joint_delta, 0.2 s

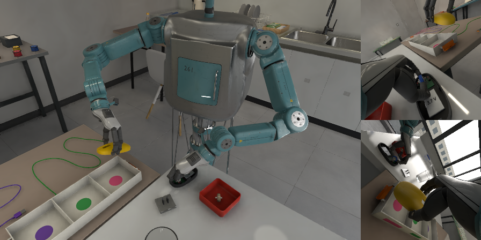R joints 67 47 -74 96 78 -35 -31, 553 -139 127, 37 9 -93, 33 92 22, 59, tips 16 10 124, 21 84 125, 4 84 125. L joints 33 36 -51 101 38 -44 31, 482 88 20, 2 -34 -94, -91 39 -16, 11, tips 18 -28 106, 18 -64 108, 7 -44 66. Torso joints 382. Base. Camera 1019 364 682, -74 -37 -56, -45 89 1

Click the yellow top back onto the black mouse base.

R500500500500500500500485t503532494i499479497m500488498 L499499499497499503499497t500498499i500505499m500500500 B500500500
